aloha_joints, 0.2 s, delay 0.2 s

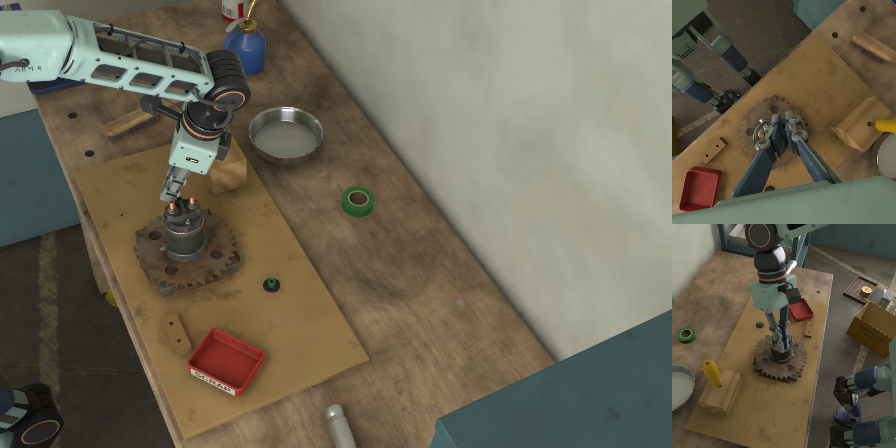R joints -3 25 -1 96 17 74 -157, 460 95 154, -25 27 -93, 48 87 12, 8. Torso joints 357. Camera 225 -786 1125, 35 55 -76, 89 -46 8
[-0.058, 0.431, -0.022, 1.676, 0.299, 1.296, -2.738, 0.06, 0.357]

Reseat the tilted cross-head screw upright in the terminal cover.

[-0.059, 0.434, -0.021, 1.673, 0.299, 1.294, -2.736, 0.06, 0.357]
